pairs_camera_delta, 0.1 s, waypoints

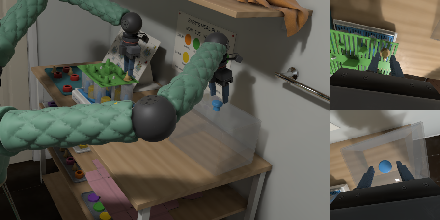R 204 -53 1470, 12 83 54, 53 41 -74, 64. L -158 -168 1686, -11 90 42, 51 41 -75, 30. Camera 798, 10 -90 -42

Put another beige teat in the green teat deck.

R: position x=+0 y=+0 z=+0 rotation rx=+0.1 ry=+0.2 rz=+0.6 | L: position x=+2 y=-23 z=-5 rotation rx=+0.3 ry=+0.3 rz=+0.1
